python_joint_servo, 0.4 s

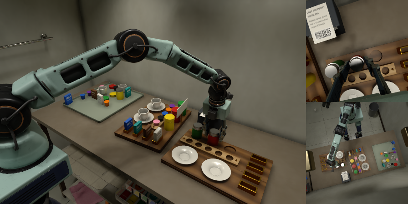R joints 25 66 -15 56 24 52 -43, 638 -348 852, 17 -1 -98, -1 -100 0, 55. Torso joints 386. Base. Camera -110 -559 1424, 71 52 -49, 58 -81 -1
arm.servo_j([0.435, 1.154, -0.260, 0.978, 0.411, 0.905, -0.746])
arm.gripper.move(0.055)
torso.move(0.386)
base.move(0.000, 0.000, 0.000)

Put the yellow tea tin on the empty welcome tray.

arm.servo_j([0.430, 1.110, -0.265, 0.992, 0.402, 0.934, -0.739])
